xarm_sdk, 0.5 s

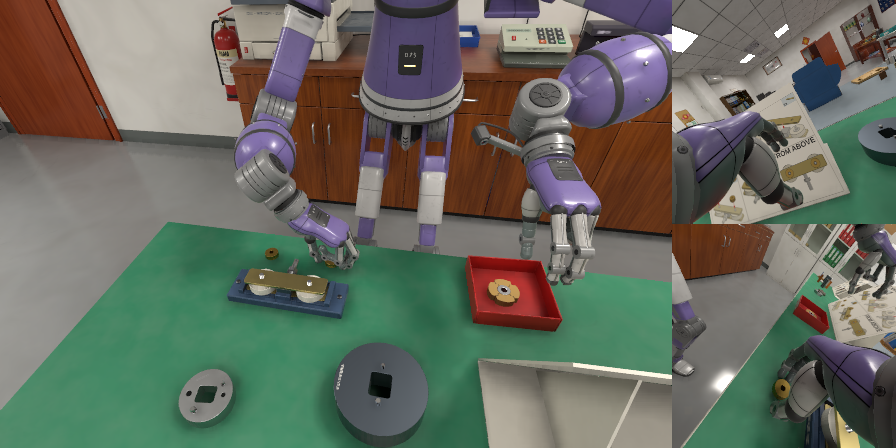R 431 -105 16, 0 0 -100, 1 100 0, 36, tips 15 21 124, 24 72 125, 6 72 125, -10 40 66. L 530 218 172, 42 2 -91, -88 -22 -41, 66, tips 15 -6 124, 24 -87 126, 6 -87 125, -10 -40 66. Base. Camera 912 40 534, -74 -20 -65, -22 97 -5
right.set_servo_cartesian([431.1, -105.3, 15.8, -179.7, -0.1, 179.7])
right.set_gripper_position(319)
right.move_thumb(15.1, 21.3, 124.1)
right.move_index(23.5, 72.4, 125.2)
right.move_middle(6.4, 72.3, 125.4)
right.move_ring(-9.8, 40.1, 66.2)
left.set_servo_cartesian([529.8, 217.7, 172.3, -155.5, -4.0, -77.8])
left.set_gripper_position(587)
left.move_thumb(14.7, -5.9, 124.2)
left.move_index(23.9, -87.5, 125.6)
left.move_middle(5.9, -87.0, 125.2)
left.move_ring(-9.9, -40.1, 65.5)
base.move(0.0, 0.0, 0.0)

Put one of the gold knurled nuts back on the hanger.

right.set_servo_cartesian([431.2, -105.2, 15.9, -179.7, -0.1, 179.7])
right.set_gripper_position(179)
right.move_thumb(15.2, 28.0, 124.1)
right.move_index(23.5, 64.3, 125.2)
right.move_middle(6.4, 62.2, 125.5)
right.move_ring(-9.8, 40.1, 66.9)
left.set_servo_cartesian([529.6, 217.6, 172.0, -155.5, -4.0, -77.8])
left.set_gripper_position(586)
left.move_thumb(14.8, -6.0, 124.3)
left.move_index(23.9, -87.3, 125.6)
left.move_middle(5.9, -86.4, 125.2)
left.move_ring(-9.9, -40.3, 65.3)
